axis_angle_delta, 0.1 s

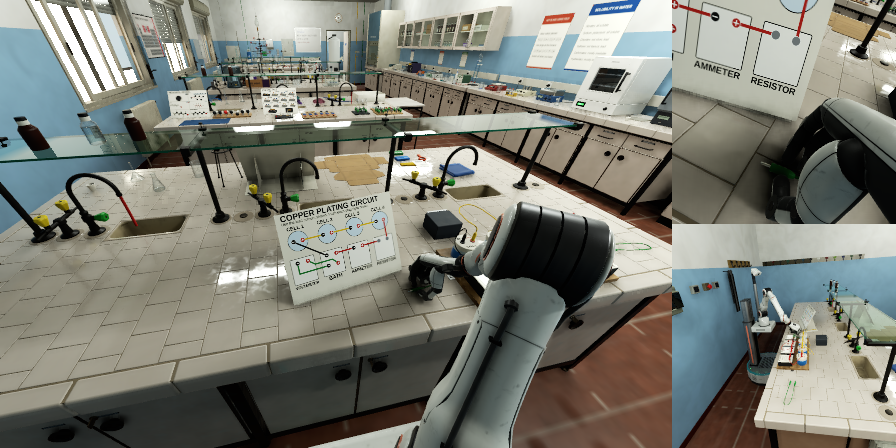R 537 -243 898, -7 33 -94, 100 7 -5, 7, tips 25 46 155, 25 87 157, 9 62 105, -14 57 94, -30 55 84. Base. Camera 27 139 1599, 80 -15 -59, -18 -98 0

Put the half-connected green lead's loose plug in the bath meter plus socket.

position: 0.0 0.0 0.0; rotation: 0.12 0.36 -0.93 0.2; gripper: 0.5; thumb: 0.0 0.3 0.0; index: 0.0 -0.3 0.0; middle: 0.0 0.0 0.0; ring: 0.0 0.0 0.0; little: 0.1 0.0 0.0
base: 0.0 0.0 0.0
